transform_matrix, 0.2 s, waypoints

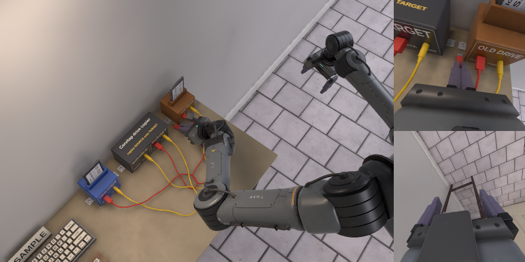R 536 -163 963, 6 9 -99, -98 -18 -7, 94. L 609 345 869, 66 35 -67, 47 -88 0, 5. Base. Camera -33 632 2144, 42 -23 -88, -45 -89 2
right matrix: 0.181 -0.982 0.060 0.536 -0.981 -0.175 0.088 -0.163 -0.076 -0.074 -0.994 0.963; gripper: 0.094
left matrix: 0.589 0.472 0.656 0.609 0.315 -0.882 0.351 0.345 0.744 0.000 -0.668 0.869; gripper: 0.005
base: 0.000 0.000 0.000

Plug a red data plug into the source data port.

right matrix: 0.181 -0.982 0.060 0.536 -0.981 -0.176 0.088 -0.163 -0.076 -0.074 -0.994 0.963
left matrix: 0.589 0.472 0.656 0.599 0.315 -0.882 0.351 0.344 0.744 0.000 -0.668 0.869; gripper: 0.000
